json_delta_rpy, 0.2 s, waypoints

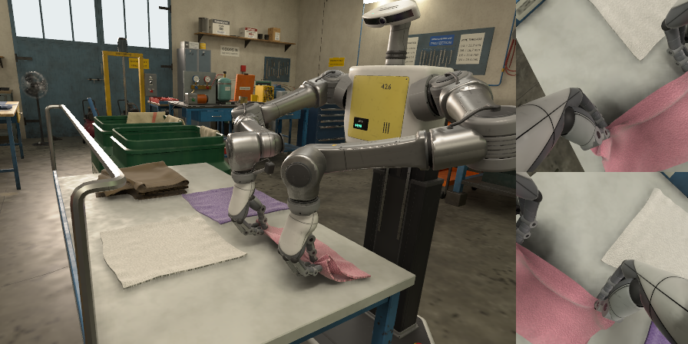R 588 45 848, -69 0 -72, 72 0 -69, 0, tips 18 47 132, 18 63 135, 5 60 135, -11 56 131. L 587 246 848, -68 0 -73, -73 0 68, 0, tips 18 -46 133, 19 -64 136, 6 -61 135, -11 -56 131. Base. Camera 1075 747 1236, -53 -80 -26, -84 54 4

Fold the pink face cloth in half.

{"right": {"position": {"x": 13.1, "y": 0.0, "z": -7.0}, "thumb": {"thumb_x": 4.0, "thumb_y": 30.1, "thumb_z": -17.1}, "index": {"index_x": 3.1, "index_y": -22.9, "index_z": -10.0}, "middle": {"middle_x": 0.3, "middle_y": -8.3, "middle_z": -4.4}, "ring": {"ring_x": 0.0, "ring_y": -0.1, "ring_z": 0.0}}, "left": {"position": {"x": 12.9, "y": 0.0, "z": -7.1}, "rotation": {"roll": 0.5, "pitch": 1.0, "yaw": 0.0}, "thumb": {"thumb_x": 4.1, "thumb_y": -32.6, "thumb_z": -17.4}, "index": {"index_x": 2.3, "index_y": 23.2, "index_z": -9.3}, "middle": {"middle_x": -0.1, "middle_y": 8.4, "middle_z": -4.9}, "ring": {"ring_x": 0.0, "ring_y": -0.9, "ring_z": 0.0}}, "base": {"forward": 0.4, "left": 0.4, "turn_left": 0.0}}
